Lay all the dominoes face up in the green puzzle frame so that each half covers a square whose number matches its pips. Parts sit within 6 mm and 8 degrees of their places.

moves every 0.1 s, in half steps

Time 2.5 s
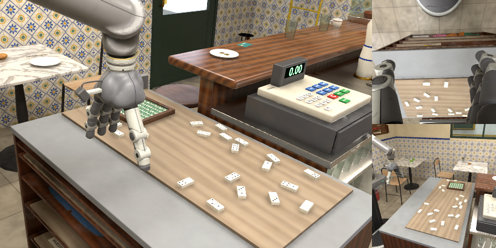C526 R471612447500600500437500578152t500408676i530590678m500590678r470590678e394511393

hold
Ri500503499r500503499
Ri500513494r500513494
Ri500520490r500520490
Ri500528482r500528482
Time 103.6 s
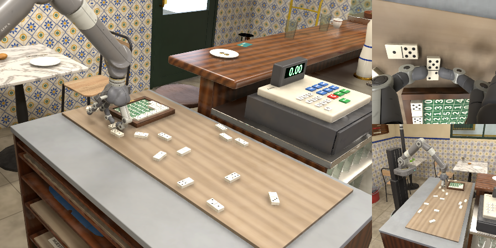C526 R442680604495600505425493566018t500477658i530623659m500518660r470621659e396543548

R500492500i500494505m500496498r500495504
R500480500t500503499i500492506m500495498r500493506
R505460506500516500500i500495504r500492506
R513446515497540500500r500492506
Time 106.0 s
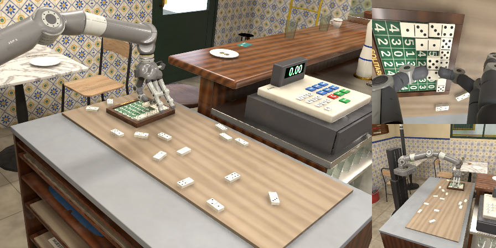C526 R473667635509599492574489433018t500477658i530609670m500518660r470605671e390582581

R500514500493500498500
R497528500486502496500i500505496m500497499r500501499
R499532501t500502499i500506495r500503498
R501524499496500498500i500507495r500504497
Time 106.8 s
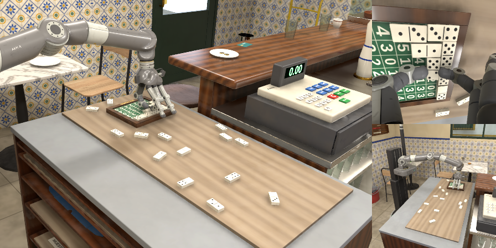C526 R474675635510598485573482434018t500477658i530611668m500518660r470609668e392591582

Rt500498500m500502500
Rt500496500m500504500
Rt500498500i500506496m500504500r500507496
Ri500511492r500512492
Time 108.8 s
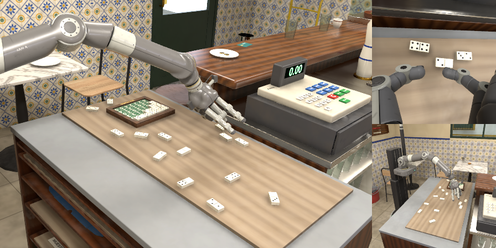C526 R544666597554581521559482421031t500471658i530624657m500526660r470624657e415581557

R566516463514502485500
R537510481508502491500
hold
hold
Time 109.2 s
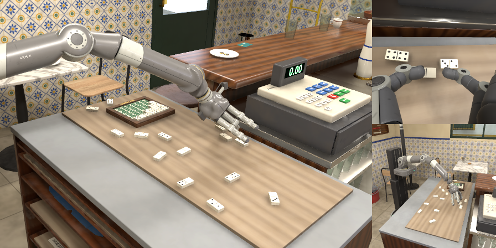C526 R553669592560576526557483419031t500471658i530624657m500526660r470624657e420585551

hold
hold
hold
R499500501
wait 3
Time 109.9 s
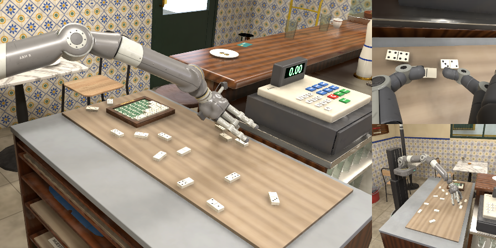C526 R553669592560576526557483419031t500471658i530624657m500526660r470624657e420585551

R506508492
R514516482
R515522481
R511524485
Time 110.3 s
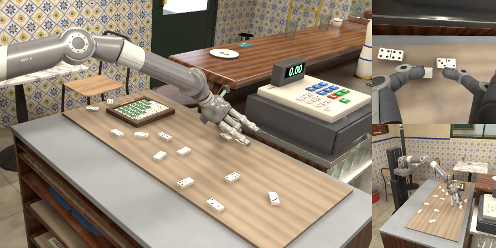C526 R555672589560576526557483419031t500471658i530624657m500526660r470624657e422589549

R506524492
R503526497
R500522500
R497510500
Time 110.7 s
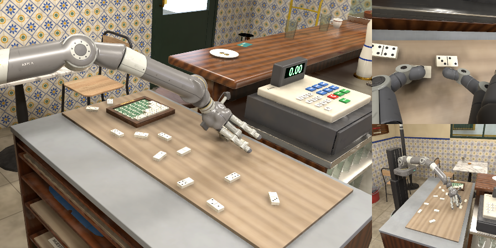C526 R556677589560576526557483419031t500472657i530624657m500526660r470624657e424592548

R485506495497500505500
R471506488491502514500
R452506481483504520500
R438506475479506527500
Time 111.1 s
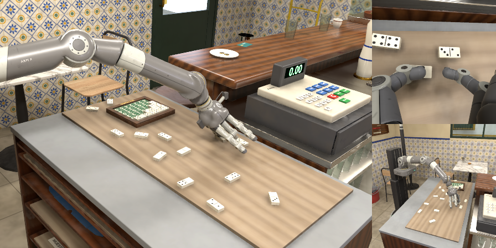C526 R551677587555580522557483419030t500473657i530624657m500526660r470624657e421589551

R431506470478506530500t500498502
R432504469478506530500
R432504469477506531500
R434504473477506531500t500498502
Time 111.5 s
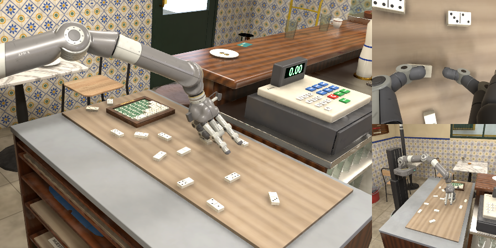C526 R534677579535594505557483420030t500472657i530624657m500526660r470624657e418586555

R446504478482506524500
R460504482486504518500t500498502
R478504490491502511500
R493504495
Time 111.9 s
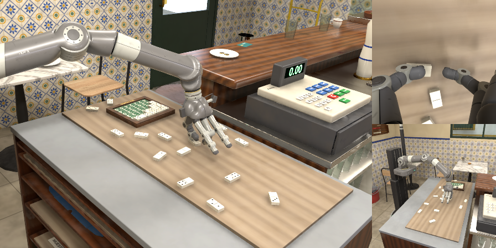C526 R526677576523597495557483419031t500472658i530624657m500526660r470624657e417587557

Rt500498501
hold
hold
R499492499
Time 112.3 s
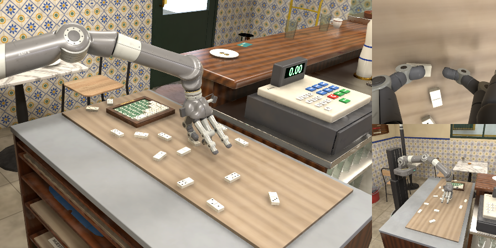C526 R525677576521598494557483419031t500472658i530624657m500526660r470624657e417587556

R499480499499496501500
R497478503497478503500t500500499
R495486507495456507500t500501499
R494492508491432511500
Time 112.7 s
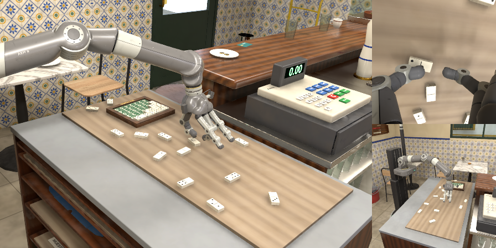C526 R525674576520598496571483431032t500471658i530624657m500526660r470624657e418585555

R494492508489414512500
R490492509492410512500
R490492509494410511500
R491492511495408510500
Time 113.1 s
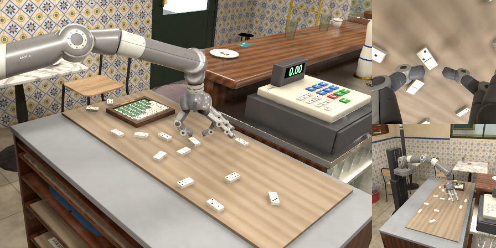C526 R522672579512599500599488502032t500471658i530624657m500526660r470624657e421586550

R491494511497408508500
R491494508498420507500
R493496507498436504500
R494500502500458503500
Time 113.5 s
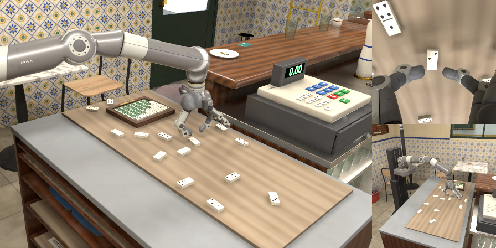C526 R520671581506600504583492555032t500471658i530624657m500526660r470624657e424588546

R497500503500482503500
hold
hold
R499500499
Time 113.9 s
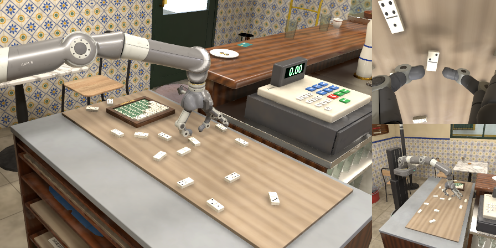C526 R520671581505600504581493559032t500471658i530624657m500526660r470624657e424589545

hold
hold
R501518501500510500500
R501534501500516500500
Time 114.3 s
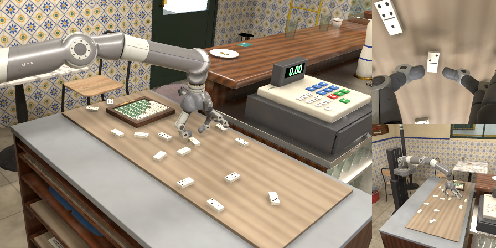C526 R520673581505600504584494555032t500471658i530624657m500526660r470624657e424590545

R500538500500512500500
R500530500500506500500t500504500m500495500
R500520500t500511500m500489500
R500512500t500502499i500499500m500497499r500499501
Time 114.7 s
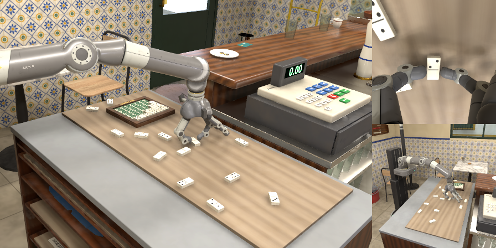C526 R520679581505600503586494551021t500476658i530624657m500520660r470624657e425594546

Rt500501500i500500499m500497500r500501500
Ri500501499m500499499
R500502500t500501499i500499501m500495498r500498502
Rt500502498i500495505m500493497r500493506
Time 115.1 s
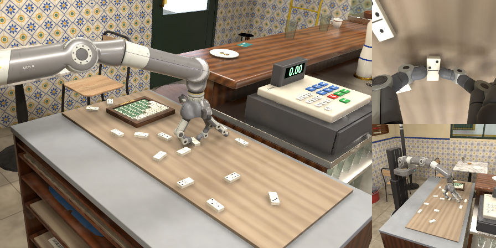C526 R520680581505600503586494551019t500476658i530624658m500518659r470623659e425594546

Rt500502500i500501500m500500501r500501499
Rt500502499i500501500m500499500r500502498
Rt500504499i500498502m500497499r500501499
Rt500503499i500494505r500496503
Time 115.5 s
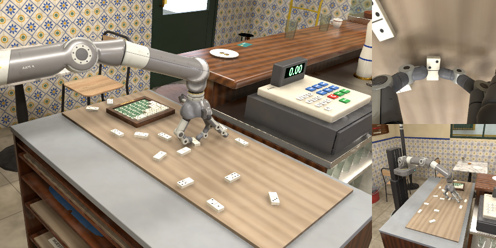C526 R520680581505600504586494551018t500477657i530622659m500518659r470619662e425594546

R500494500t500503499i500492506m500496498r500495504
R500484500i500492506r500495503
R488474508500508500500i500492506r500498501e483468517
R467468526500522500500i500492505
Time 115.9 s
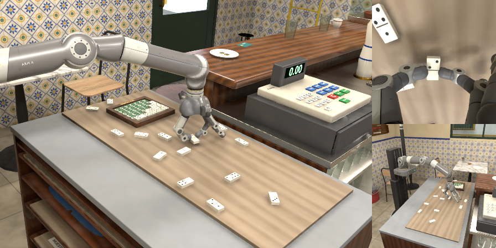C526 R518676582505600503588494547018t500477658i530613667m500518659r470609670e424591547

R442464549500538500500t500503499i500493505r500503498
R418466567499554501500
R403468578499562501500i500496502m500496499
R399472582499564501500i500499500
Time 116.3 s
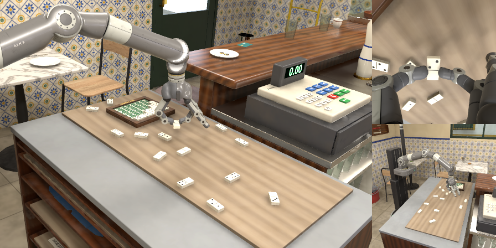C526 R500669598506600501600494506018t500477658i530606671m500518660r470612668e410574560

R399478582499564501500
R400486580499566501500i500499500m500496498
R400492580499566501500r500501499e421490559
R400496580499564501500e421500556
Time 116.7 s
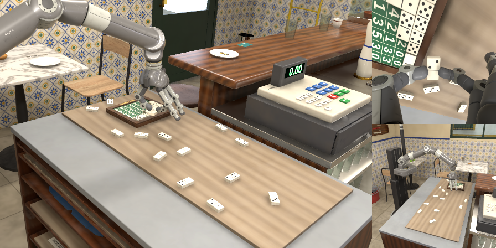C526 R480666613505600498592494462018t500477658i530605671m500518660r470612668e391567574

R411502571499556501500e432504544
R433508554500544500500e450508534
R461510532500528500500
R484506512
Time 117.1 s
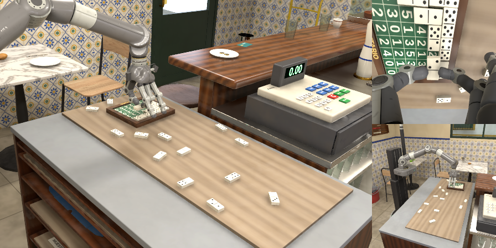C526 R464667626505600496574494433018t500477658i530604671m500518660r470609670e379568582

hold
hold
R500498500
hold
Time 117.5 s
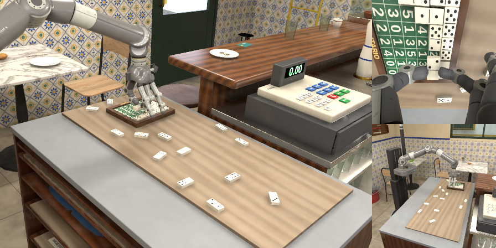C526 R464667626504600496574494433018t500477658i530604671m500518660r470609670e379568582

hold
hold
R500498500
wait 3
R499514499490500495500t500502500i500502499r500505496
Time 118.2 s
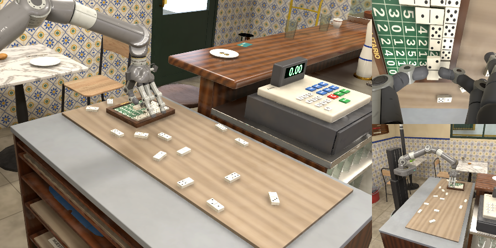C526 R464667626504600496574494433018t500477658i530604671m500518660r470609670e379568582

R497528500482502492500i500503498r500506496
R497530503t500501500i500505498m500497498r500507495
R501524501496500498500i500505497
R506516498i500505497r500506496
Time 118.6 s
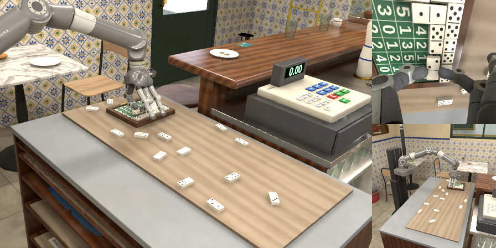C526 R464673626508599487573486433017t500477659i530609669m500517659r470614666e378574585

R506512500i500502498m500498499r500502498
Rt500501500i500499500m500499500r500499501
R501502499t500499500i500498502m500501500r500498502
Rt500498500m500503500
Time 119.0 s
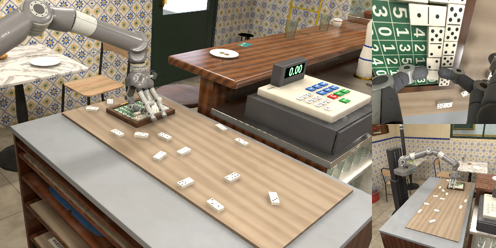C526 R465674626508599487573485433018t500477659i530610668m500518660r470613667e379576585

Rt500496500i500499501
Rt500498499i500505497m500504500r500505496
Ri500510492r500509492
Rt500501499i500512491
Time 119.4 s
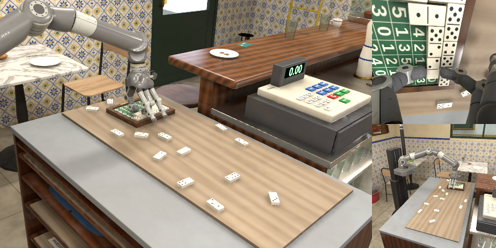C526 R465675626508599487573486433024t500474658i530615665m500521660r470613667e379576585

Ri500506495r500509493
Ri500508493r500508493
R501500499i500505496r500508493
Ri500505496r500505496
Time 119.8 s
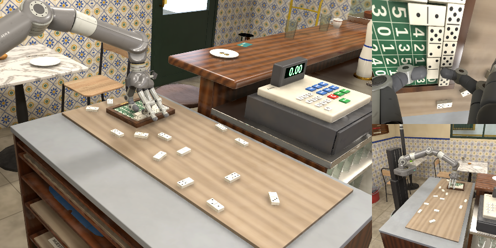C526 R465675626508599487573486433024t500475658i530620661m500522660r470618663e379576585

Ri500505496r500506494
Rr500505496
Rr500504497
R500492500
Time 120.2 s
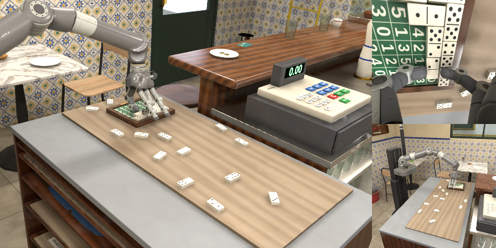C526 R465675626508599487573486433024t500475658i530624657m500522660r470624657e379576585

R500480500
R514474498503500497500t500497500m500504500
R542476493508500491500r500501499
R573480486514500485500
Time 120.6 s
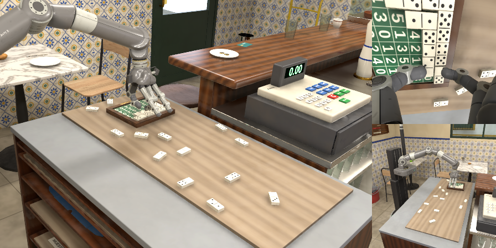C526 R467670626510599489573485433026t500474658i530625657m500524660r470624658e380573584

R603480481521500479500
R622482478524500473500
R625484478524500473500
R625488478526500472500
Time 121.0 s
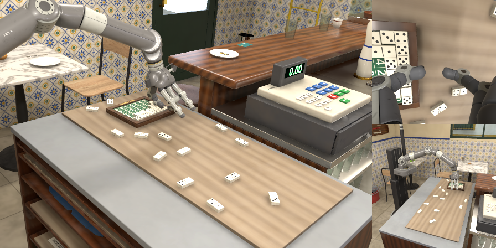C526 R491666622526596504570484431030t500472658i530625657m500526660r470623658e389572578

R626492479526500472500
R625498478526500472500
R625502478524500470500
R626506479526500469500
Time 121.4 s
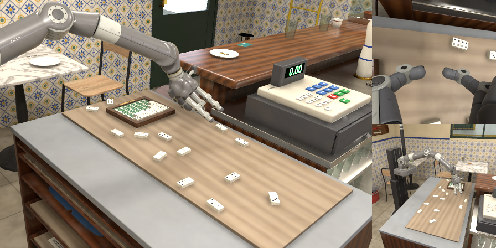C526 R519665617544587520567483428031t500472658i530625657m500526660r470623658e402575569

R626510479527500470500
R613512480524500476500
R586514483520500480500
R553512490514500485500
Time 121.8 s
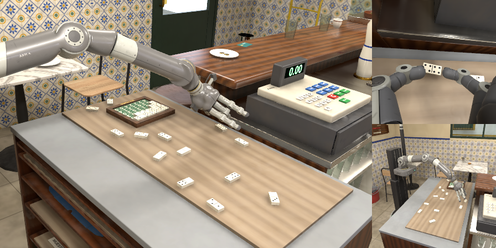C526 R547668613560572535564483425031t500472658i530625657m500526660r470623658e417587557

R523504499
hold
hold
hold
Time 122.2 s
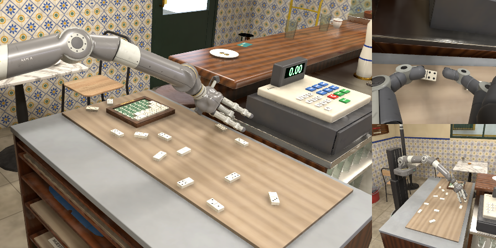C526 R550668613562569537563483424031t500472658i530625657m500526660r470623658e419589555

R508508491
R515518484
R515524481
R512524487
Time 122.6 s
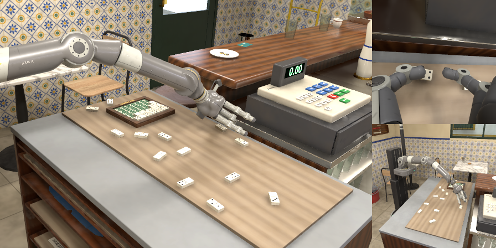C526 R552671610562569537563483424031t500472658i530625657m500526660r470623658e421593553

R506524495
R501528499
R501520499
R499512499
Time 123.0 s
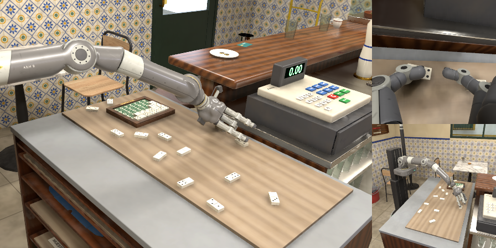C526 R553676609562569537563483424030t500472658i530625657m500526660r470623658e422597552

R486506493496500504500
R471506485489502512500t500499501
R456506477482504519500
R444504470479506524500e468474539
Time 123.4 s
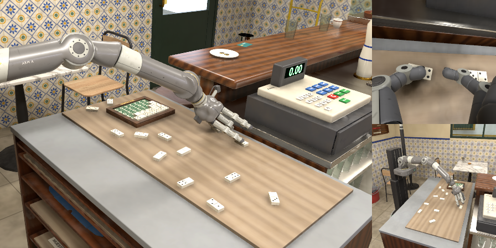C526 R548677606557576531564483425030t500473657i530625657m500526660r470623658e419592555

R438504466477506526500t500498502
R437504468476506527500
R438504466476506527500t500497502
R438504466476506527500
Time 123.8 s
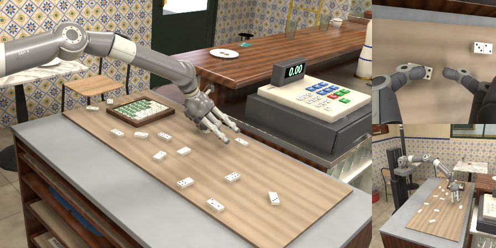C526 R535677600544588518563483425030t500473657i530625657m500526660r470623658e413587562

R437504468474506528500t500497502
R441504469476506527500
R451504474480506523500
R464504481486504518500
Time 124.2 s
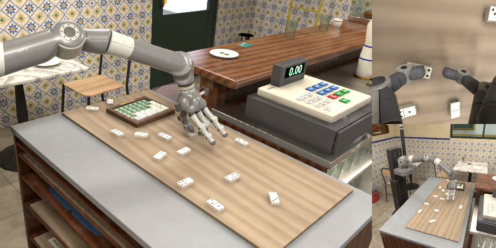C526 R521677592526597500563483424031t500472658i530625657m500526660r470623658e411588564

R481504490492502509500
hold
R497504497
hold
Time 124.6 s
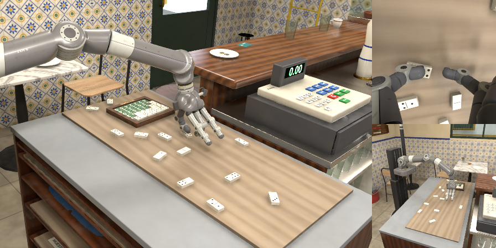C526 R519677591522598496563483424031t500472658i530625657m500526660r470623658e412588564

hold
hold
R501492499
R500480500499496501500
R499478501497480503500t500500501
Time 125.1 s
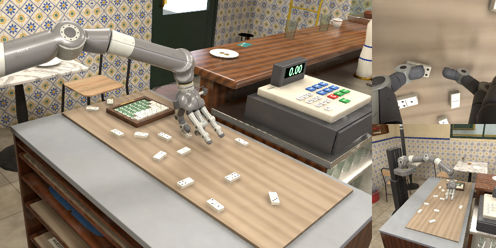C526 R519675590521598496564483425032t500470659i530625657m500526660r470623658e412587564

R496486504494460505500t500501499
R493490507491436508500
R490492509489418512500
R490490509489410512500
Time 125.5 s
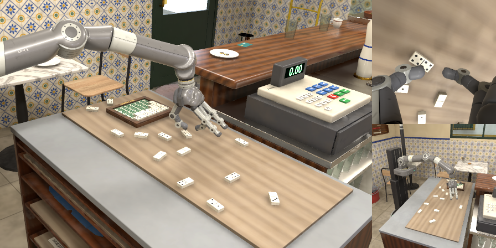C526 R517673592516599499592484463032t500471658i530625657m500526660r470623658e414586560

R490492509491408511500
R488492511495408510500
R487494509497412508500
R490494506498428507500
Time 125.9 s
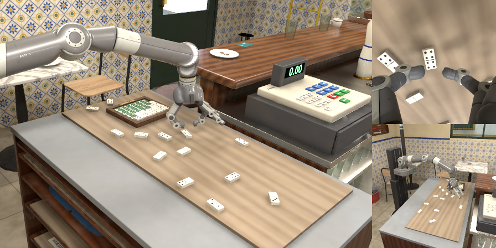C526 R515671594510599502596490525031t500471658i530625657m500526660r470623658e418586556

R493496504500450506500
R497500503500474503500
hold
hold
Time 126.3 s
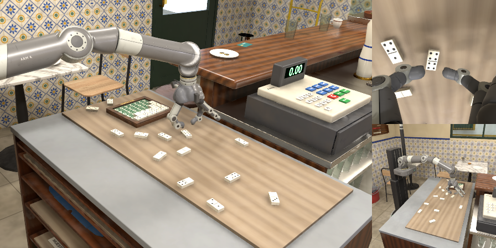C526 R513671595506600504583493555031t500471658i530625657m500526660r470623658e419588554

hold
R499518501500512500500
R497534503500522500500
R497538503500518500500
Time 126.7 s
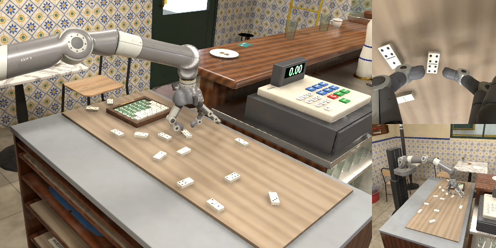C526 R513675595506600503588493547031t500471658i530625657m500526660r470623658e419590555

R500530500500508500500t500504500m500496501
R500520500t500511500m500490501
R500510500t500502499i500498501m500498499r500500499
R500504500t500501500i500500499m500497500r500501499
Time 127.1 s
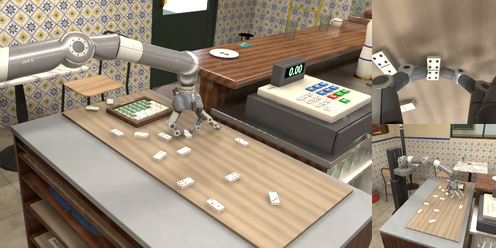C526 R513679595506600503589493544019t500477658i530624657m500520660r470623659e419592555

Rt500502500i500501499m500496500r500502498
Rt500503500m500500501
Rt500504500m500501500
Rt500500499i500499501m500498499r500503497
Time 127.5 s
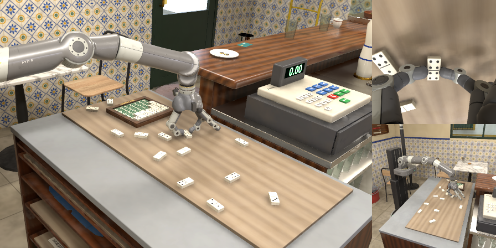C526 R513680595506600503589493544019t500478658i530625656m500520661r470622660e419592555

Rt500501498i500495505m500493497r500500499
R500498500i500493506r500497503
R500488500t500502499i500493506r500495504
R497478503i500492506r500495504
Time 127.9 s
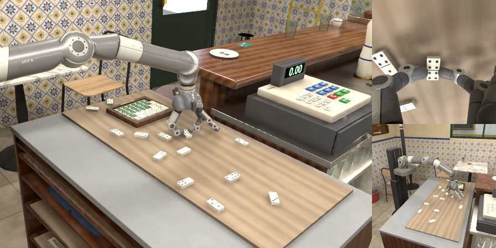C526 R513679595506600503589493544018t500477658i530619662m500518660r470618663e419592555

R485470522501498499500i500492506
R468468545503494497500i500492506m500496499r500495503e470462532
R450468573503488497500i500492505r500498502e455460543
R438468593503484495500
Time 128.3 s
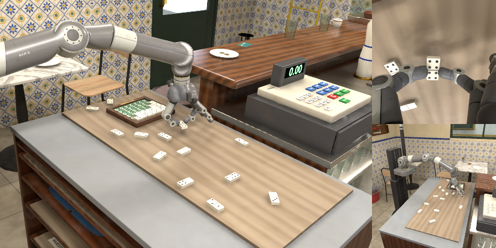C526 R508673602507600505588491547018t500477658i530612667m500518660r470612667e413584561

R432474598503484495500i500496502r500497502
R429482598504484496500i500496502r500497502
R432484598504484496500r500498501
R432486601503484495500i500498501r500499501
